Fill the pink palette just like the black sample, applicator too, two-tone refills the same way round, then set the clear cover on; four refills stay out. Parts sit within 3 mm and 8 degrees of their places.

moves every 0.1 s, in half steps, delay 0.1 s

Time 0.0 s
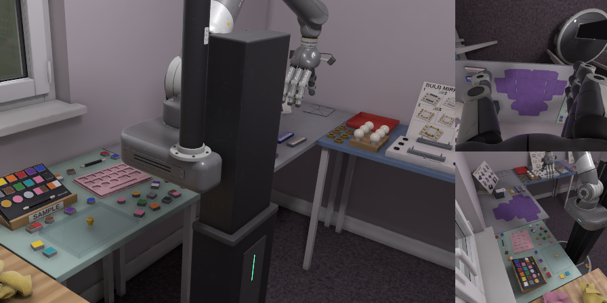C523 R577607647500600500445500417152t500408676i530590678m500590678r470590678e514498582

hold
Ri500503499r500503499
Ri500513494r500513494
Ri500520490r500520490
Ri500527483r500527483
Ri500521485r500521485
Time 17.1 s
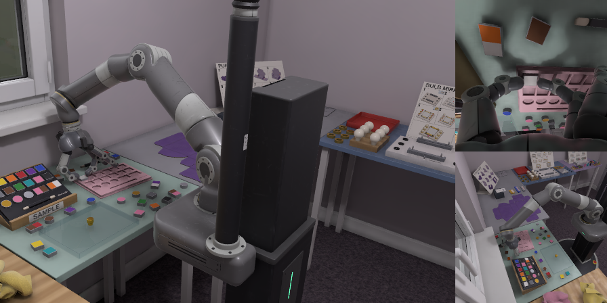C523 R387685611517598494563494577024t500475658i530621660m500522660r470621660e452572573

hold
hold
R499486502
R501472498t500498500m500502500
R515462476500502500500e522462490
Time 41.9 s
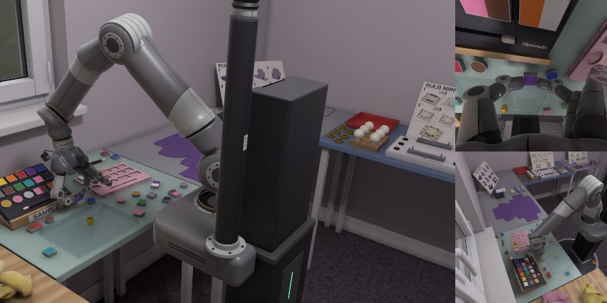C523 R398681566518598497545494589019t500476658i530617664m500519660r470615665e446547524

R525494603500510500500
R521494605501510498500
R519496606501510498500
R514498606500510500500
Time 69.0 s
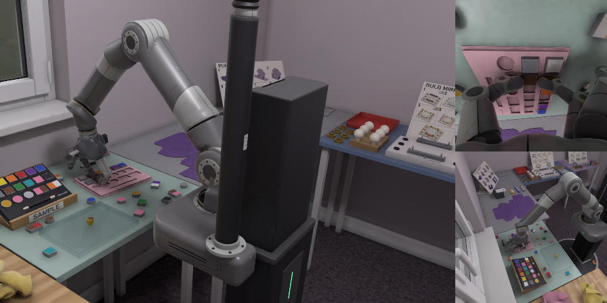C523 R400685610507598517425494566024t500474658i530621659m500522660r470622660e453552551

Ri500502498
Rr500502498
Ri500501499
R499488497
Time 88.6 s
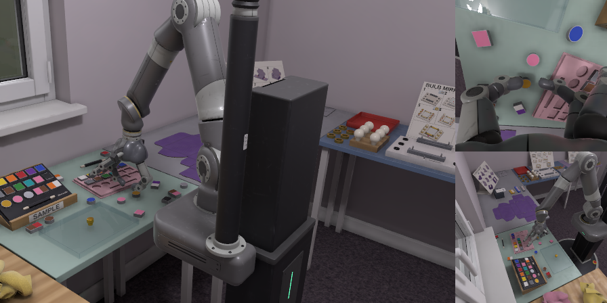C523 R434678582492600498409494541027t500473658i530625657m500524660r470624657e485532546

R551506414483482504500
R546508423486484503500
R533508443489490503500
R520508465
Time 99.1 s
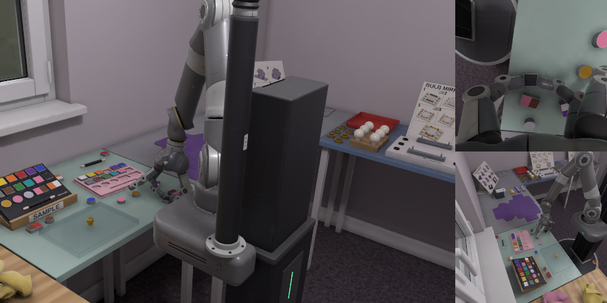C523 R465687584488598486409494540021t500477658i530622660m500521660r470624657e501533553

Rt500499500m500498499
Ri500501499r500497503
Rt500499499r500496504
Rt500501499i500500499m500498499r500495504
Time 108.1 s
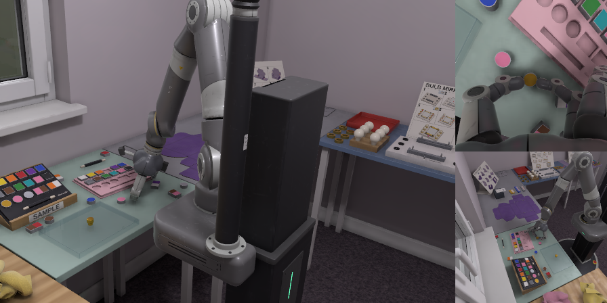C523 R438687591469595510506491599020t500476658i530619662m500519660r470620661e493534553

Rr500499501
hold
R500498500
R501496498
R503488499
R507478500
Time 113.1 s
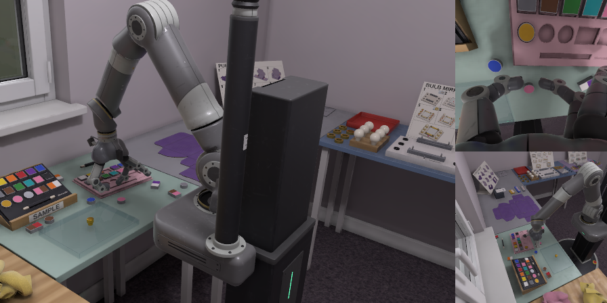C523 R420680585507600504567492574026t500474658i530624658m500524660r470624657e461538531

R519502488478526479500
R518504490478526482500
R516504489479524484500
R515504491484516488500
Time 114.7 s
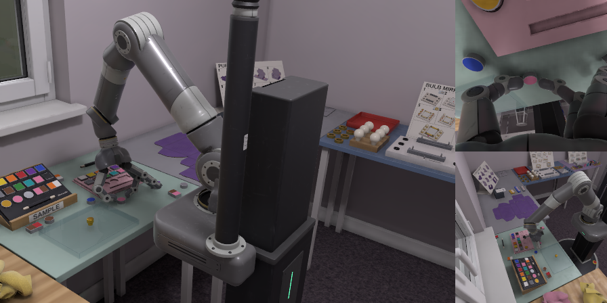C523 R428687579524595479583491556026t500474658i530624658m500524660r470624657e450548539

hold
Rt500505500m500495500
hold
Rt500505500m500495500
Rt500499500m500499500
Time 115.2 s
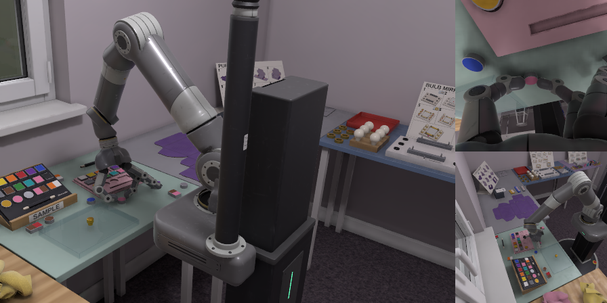C523 R428687579524595479583491556020t500477658i530624658m500521661r470624657e450548539

Rt500499499i500499500m500498498r500498502
Ri500499501r500496503
Rt500501499i500499501m500497499r500495504
Rm500498500
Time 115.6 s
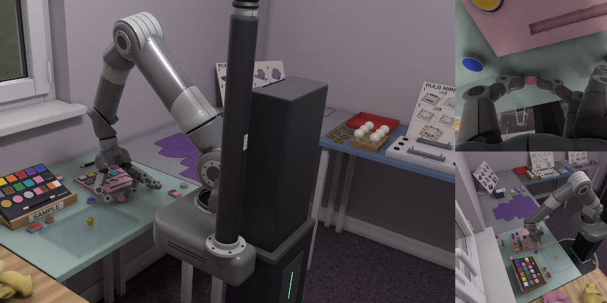C523 R428687579524595479583491556020t500476658i530620661m500520660r470621660e450548539

Rr500498502
hold
hold
R500498500i500499500r500499501
R499494502
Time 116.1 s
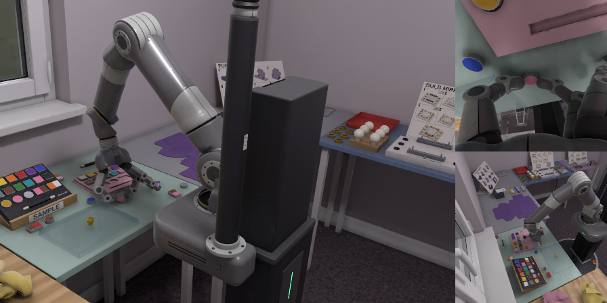C523 R428687579524595479583491556020t500476658i530621660m500520661r470619662e450548539

R497486505
R494478510i500498502
R479476529499506502500
R461480551497514501500e493520531
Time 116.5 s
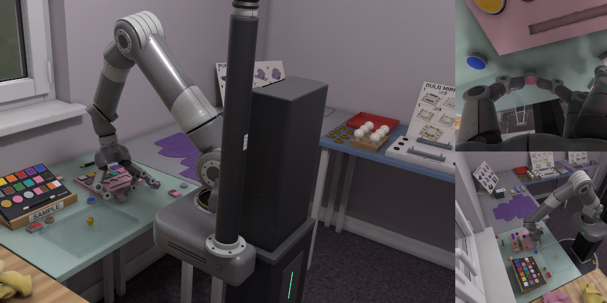C523 R427684580524595479583491556020t500476658i530620661m500520661r470618663e451547539

R450486568498520499500e481536542
R446492575500524500500
R445496572500524500500
R451500564500520500500
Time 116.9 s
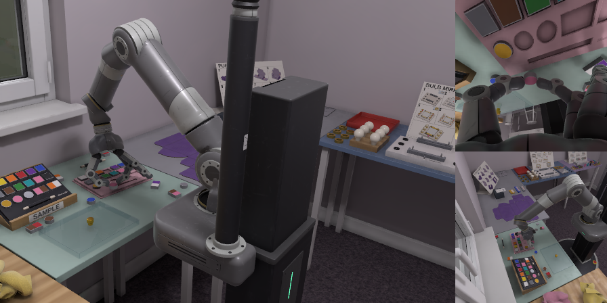C523 R417680593521595475590491543020t500476658i530618663m500520661r470618663e447554547

R467504545502512501500
R481504526501506503500
R493502512
hold
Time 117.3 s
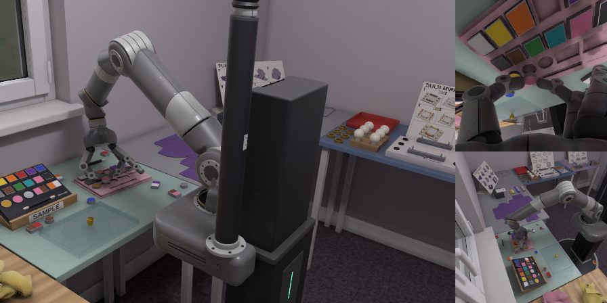C523 R409681604518595473594491534020t500476658i530618663m500520661r470618663e444562553

hold
hold
R500506500
R499510502
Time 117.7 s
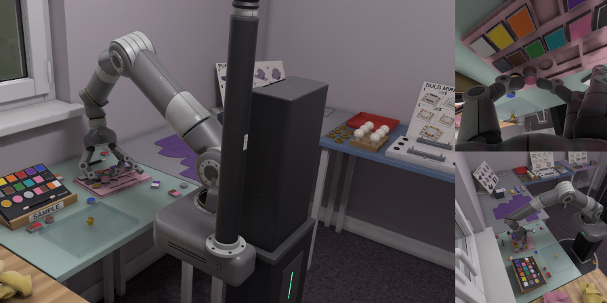C523 R409681604518595473594492534020t500476658i530618663m500520661r470618663e444562553

R500512500
R500510500
R500510500
R500510500
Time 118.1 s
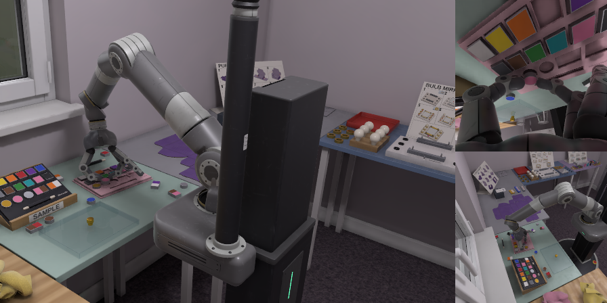C523 R409683604518595473594492534020t500476658i530618663m500520661r470618663e443564554

R500508500
R500506500t500501500
R500504500m500499500
Rt500499500m500501500
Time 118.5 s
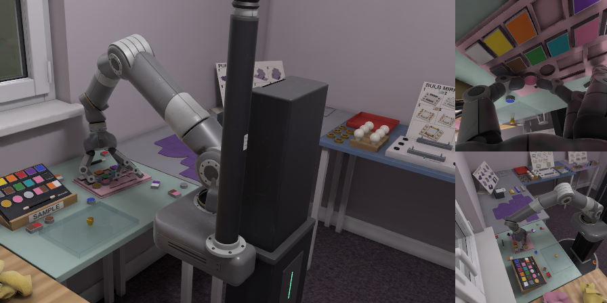C523 R409685604518595473594492534020t500476658i530618663m500520661r470618663e442565554

Rt500497500m500503500
hold
Rt500498500
hold
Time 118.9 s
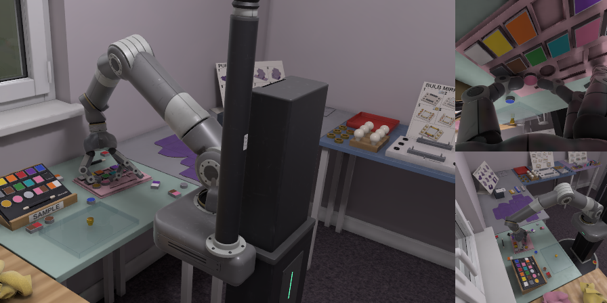C523 R409685604518595473594492534025t500474658i530618663m500522661r470618663e442565555

hold
Rt500506500i500507494m500495499r500507494
Rm500494499
hold
R500500500t500500499m500498499r500501499
R500500500i500498502r500498501
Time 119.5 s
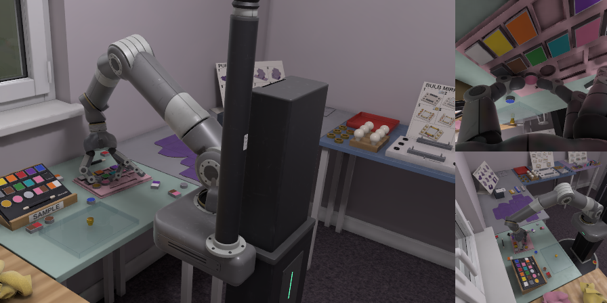C523 R409685604518595473594492534020t500477659i530624658m500520661r470624657e442565554

Ri500497503r500497503
Rr500496503
Rr500496503
Rt500501500r500499501
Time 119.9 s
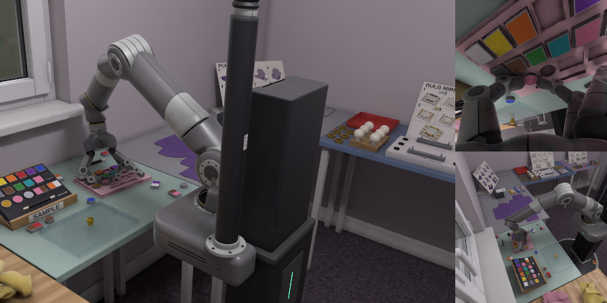C523 R409685604518595473594492534020t500476658i530622660m500520660r470622659e442565554

hold
Rm500499500r500504497
R499502502t500499500m500501500
Rt500498500m500502500
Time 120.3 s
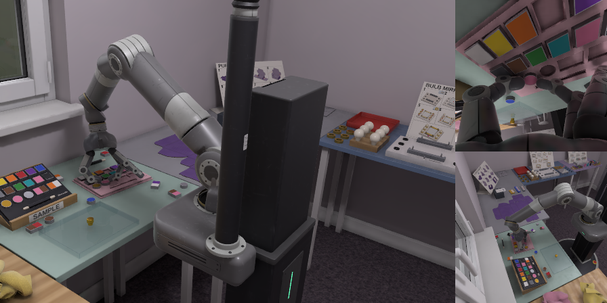C523 R409685604518595473594492534020t500476658i530621660m500520660r470620661e442565554

R500500500
Rt500498500
Rm500501500
hold
Rt500499500
hold
Rt500499500
R500498500t500499500
R500488504
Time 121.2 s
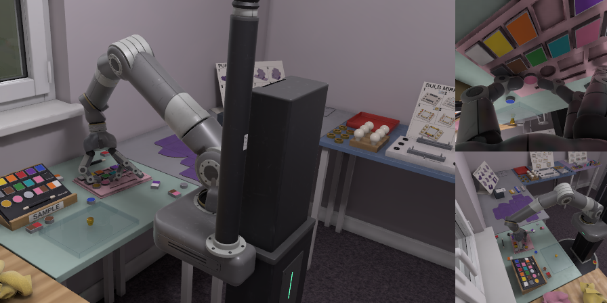C523 R409685604518595473594492534025t500474657i530621660m500522660r470620661e442565555

R505476508i500501499m500502500r500501499
R533474511i500502498r500503497
R568480512i500503497r500504496
R593486513
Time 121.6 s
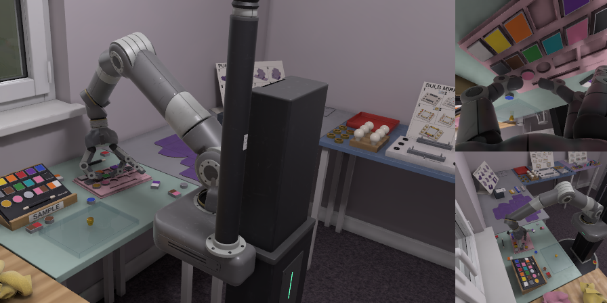C523 R411681606518595473594492534026t500473657i530622660m500523660r470620661e444562554

R602490514r500503498
R602494514i500501499
R604496515499502497500
R605496514
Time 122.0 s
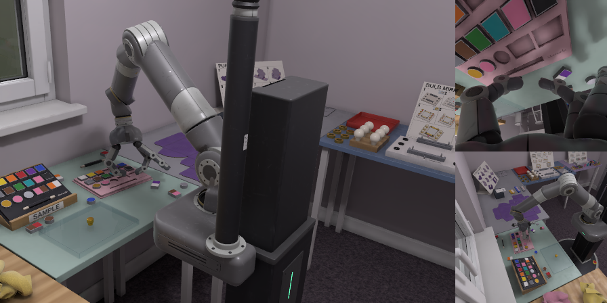C523 R433679609517595473594492534027t500473657i530624657m500524661r470625657e453554555

R603498513
R604500515
R602502514
R596506513
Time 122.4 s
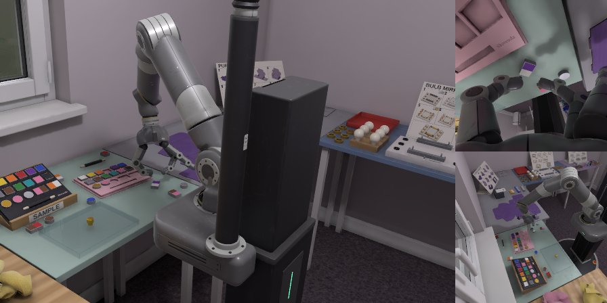C523 R456679612518595473594492533027t500473657i530624657m500524661r470625657e461549557

R586508514
R563508509
R537506505
R516504501
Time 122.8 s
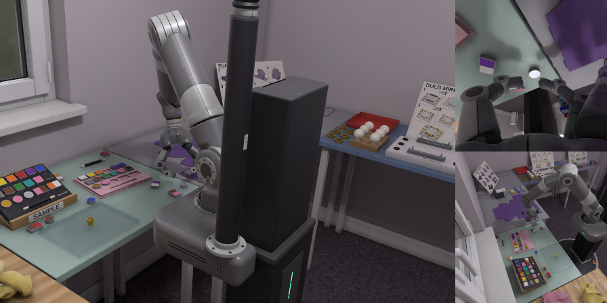C523 R474680614518595473594492533027t500473657i530624657m500524661r470625657e467548561

hold
hold
hold
R500508500
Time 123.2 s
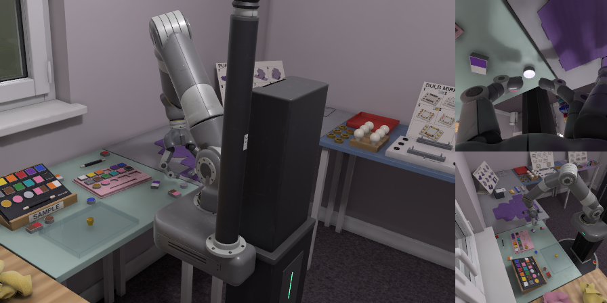C523 R476681615518595473594491533027t500473657i530624657m500524661r470625657e468548561

R502516497502502501500
R501520494
R501520494
R501518494
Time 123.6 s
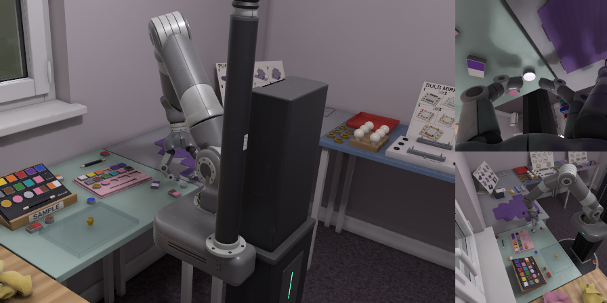C523 R477684614517595473594492532027t500473657i530624657m500524661r470625657e467549562

R500514496
hold
hold
R500500500t500504501m500495500
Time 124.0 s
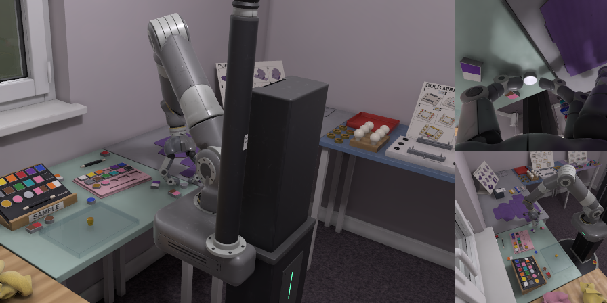C523 R477687613518595473594492532027t500473657i530624657m500524661r470625657e466550563

Rt500505501
Rm500494499
Rt500504500m500494500
Rt500499499m500498499
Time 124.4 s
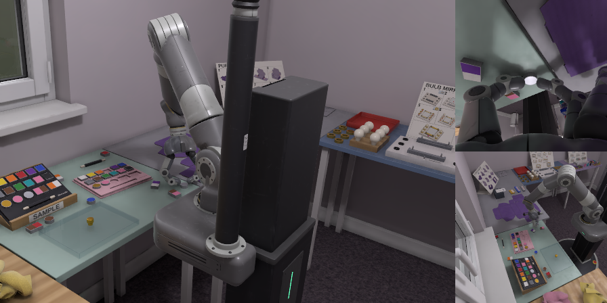C523 R477687613517595473594492532020t500477658i530624657m500520661r470625657e466550563

Ri500497503r500497502
Ri500496504r500497503
Rt500502499i500495504m500498499r500496504
Ri500498501r500496503
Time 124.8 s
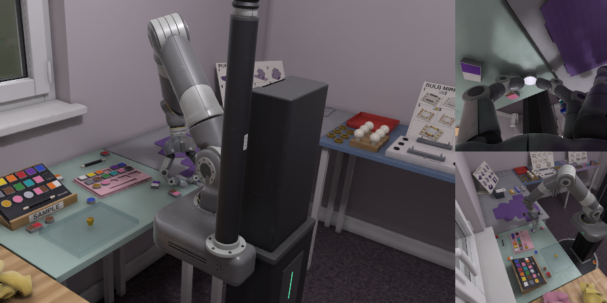C523 R477687613517595473594492532020t500476658i530623659m500519660r470622659e466550563

Ri500499500r500499501
Ri500499501r500499500
Rr500499501
R500498500
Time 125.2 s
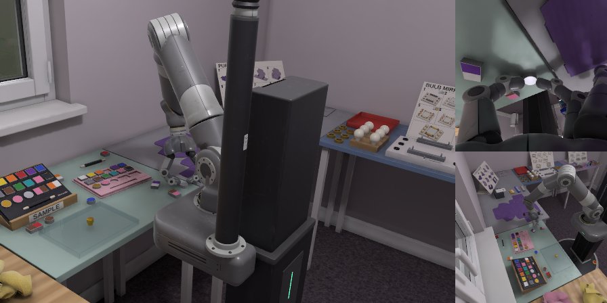C523 R477687613517595473594492532020t500476658i530619661m500519660r470619662e466550563

R499494502
R497482505
R489474507t500501500r500501499
R457474504
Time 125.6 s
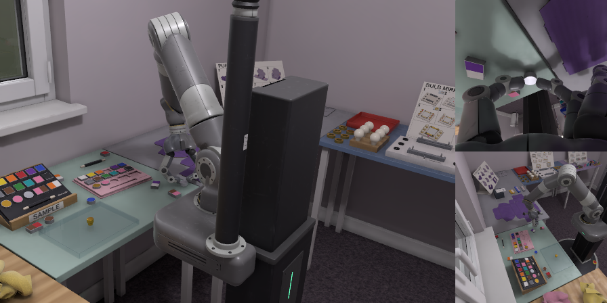C523 R476684614517595474594492532020t500476658i530618662m500519661r470619662e467549562

R421480498
R399486496r500499501
R393490494498498499500e469514490
R391492493
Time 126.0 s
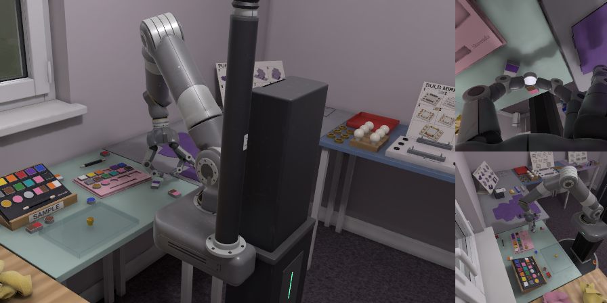C523 R458680613518595474594491532020t500476658i530618662m500519660r470619662e462549559

R390496495r500502499
R390498495
R393500494
R397504495
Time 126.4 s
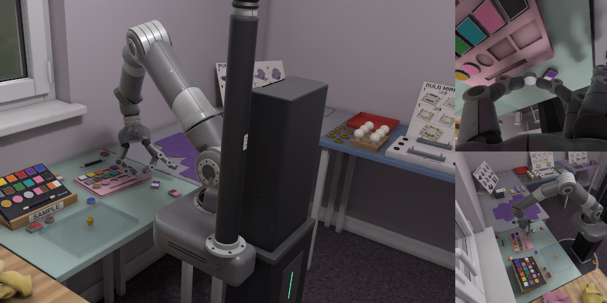C523 R434679612519595473594491533020t500476658i530618662m500519660r470620661e454555557

R406508495502498501500
R431508497
R459508498
R482504498
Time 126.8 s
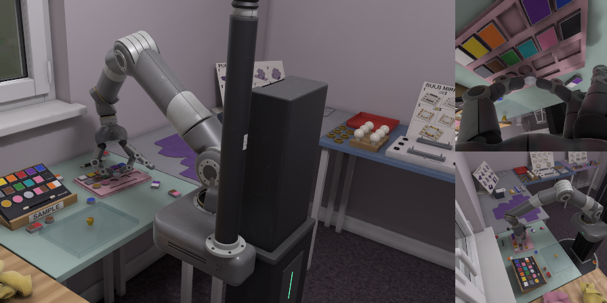C523 R416680611519595474594490534020t500476658i530618662m500519660r470620661e446562557

hold
R500500500
hold
hold
R502504501
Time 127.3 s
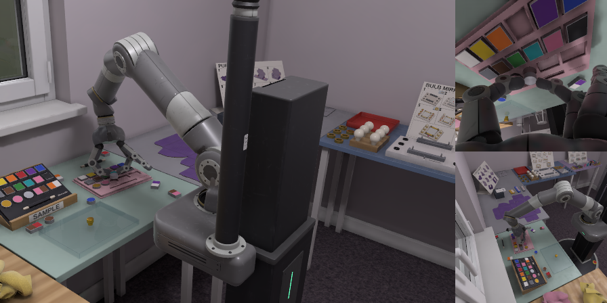C523 R415681611518595474594491533020t500476658i530618662m500519660r470620661e445563557

R502508501
R500512500
R500510500
R500508500
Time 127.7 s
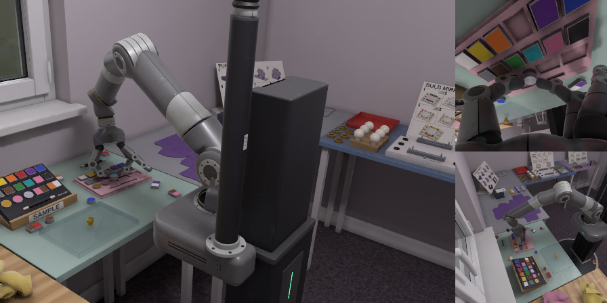C523 R415682611518595474594491533020t500476658i530618662m500519660r470620661e445564557

R500508500
R500508500
R500508500
Rm500499500
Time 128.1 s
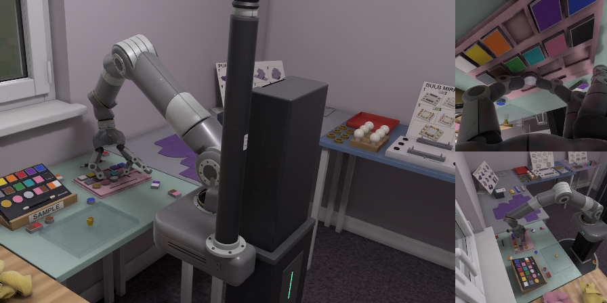C523 R415684611518595474594491533020t500476658i530618662m500519660r470620661e444565558

Rt500499500m500501500r500501500
Rt500497500m500502500r500501500
Rm500503500
hold
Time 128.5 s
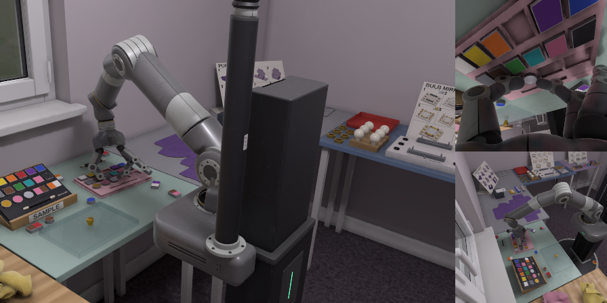C523 R415685611518595474594491533021t500475658i530618662m500520661r470620661e444565558

Rr500499501
hold
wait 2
R500488504
R504476505t500498500m500502500
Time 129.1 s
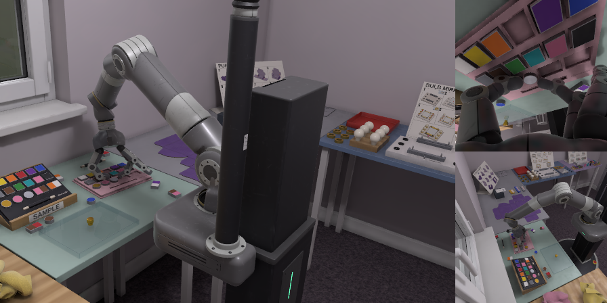C523 R415685611518595474594491533025t500473658i530618662m500522661r470620661e444565558

R533474497502492501500t500499500i500503498m500503500r500502498
R566478482503484502500t500501500i500504496r500503497
R587482474505478503500t500501500i500504496m500501499r500504496
R598488472505472503500i500504497
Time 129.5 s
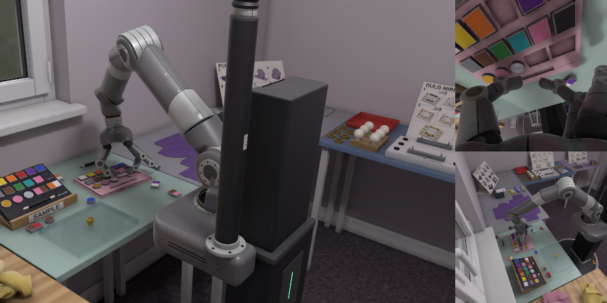C523 R425680610519596477591492541028t500473658i530621660m500524661r470619662e448558555

R601494471505468503500
R601496471506468506500r500503497
R601498471506468506500
R601500471504470505500r500503497
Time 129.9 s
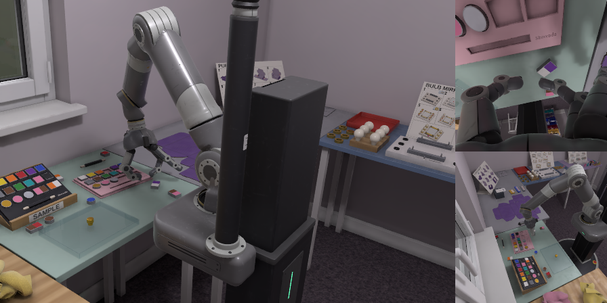C523 R447678603519597486579493561028t500473658i530624657m500524660r470619662e460545548

R594504474504474505500r500503497
R583508477503478502500r500503497
R561508482502484501500
R537508490r500505496
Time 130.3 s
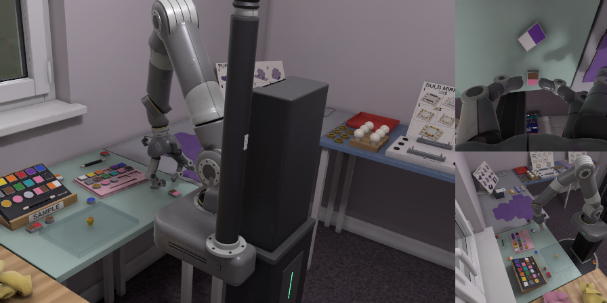C523 R466680598517598493566494575028t500473658i530624657m500524660r470616665e472536543

R517504496500498500500r500506495
Rr500506495
Rr500505496
Rr500505496
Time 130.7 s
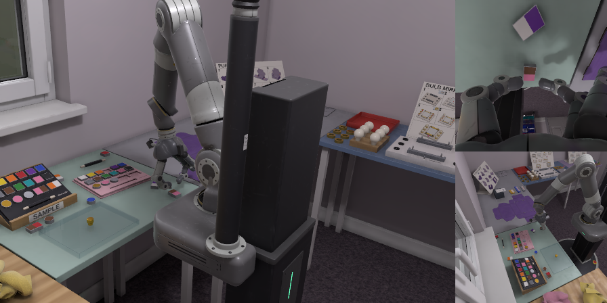C523 R470680597517598493564494576028t500473658i530624657m500524660r470619662e475535543

R500502500r500505496
R501508498500502500500
R501516498500506500500
R501522498500506500500
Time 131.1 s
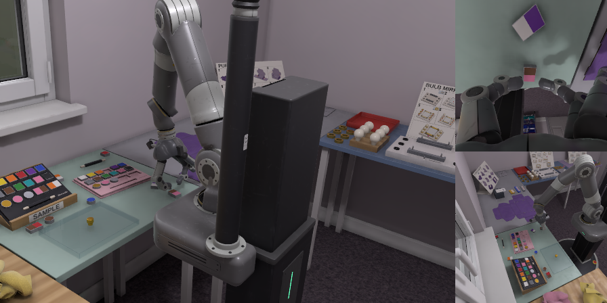C523 R470682597517598493565494576028t500473658i530624657m500524660r470624658e474535544

R502522497500504500500
R502518497
R501512498
R500506500
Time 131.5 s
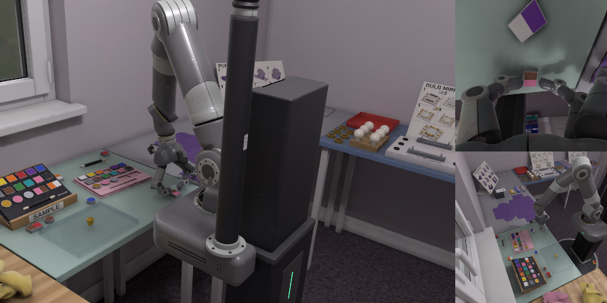C523 R470686596517598492567494574028t500473658i530624657m500524660r470625657e472537546

hold
hold
Rt500504500m500496500
Rt500505500m500495500
hold
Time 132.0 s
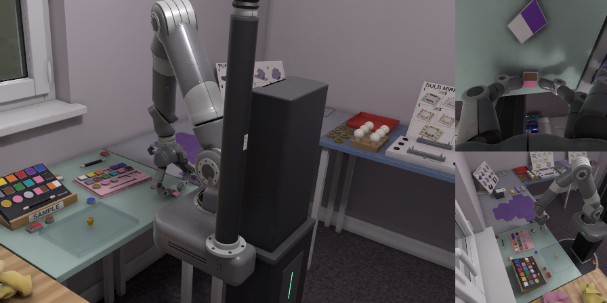C523 R470687596517598492567494574024t500475658i530624657m500522660r470625657e471538547

Rt500504500m500495500
Rt500498500m500500501
Rt500499499i500498501m500499499r500498502
Rt500500499i500497502m500497499r500496503
Ri500496503m500498499
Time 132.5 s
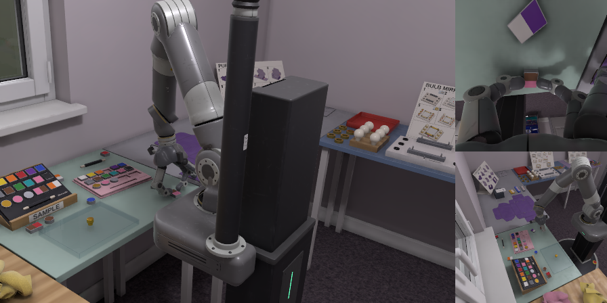C523 R470687596517598492567494574020t500477658i530623659m500519660r470624658e471538547

Ri500497503r500497502
Ri500497503r500498502
Rr500498502
hold
R500498500
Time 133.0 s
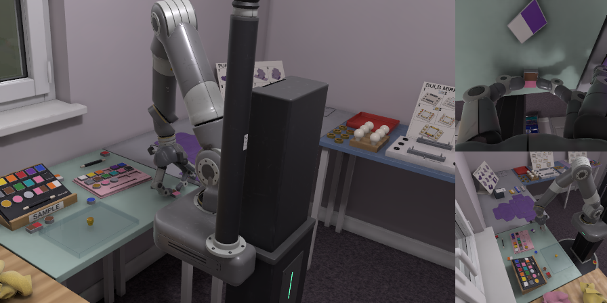C523 R470687596517598492567494574019t500476658i530619662m500519660r470619662e471538547

R500494500
R496482502
R490474505500504500500
R466474516500524500500
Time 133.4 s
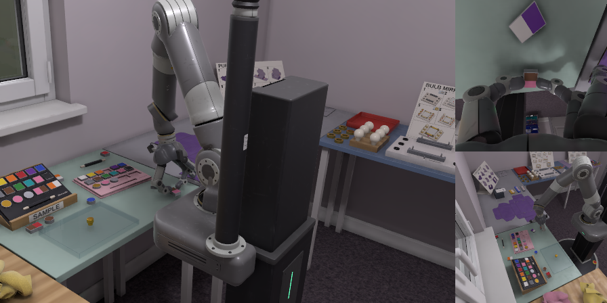C523 R469684597516598492568494574019t500476658i530618662m500519660r470619662e472537545

R443482528500546500500
R431488535499558497500e468524518
R432492533498564499500e466526521
R435494532500566500500e465526518
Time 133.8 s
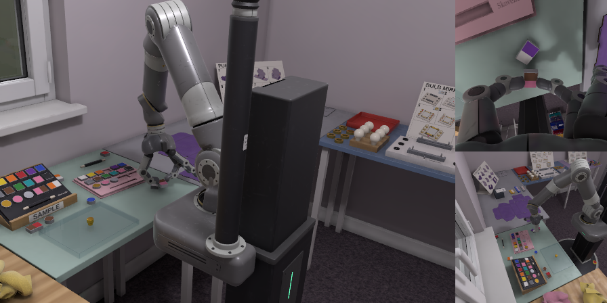C523 R457680603514598487589493545019t500476658i530618662m500519660r470619662e468539546

R436496531502568501500e467526515
R437498529501566503500
R439498530501566503500
R438498532500566500500
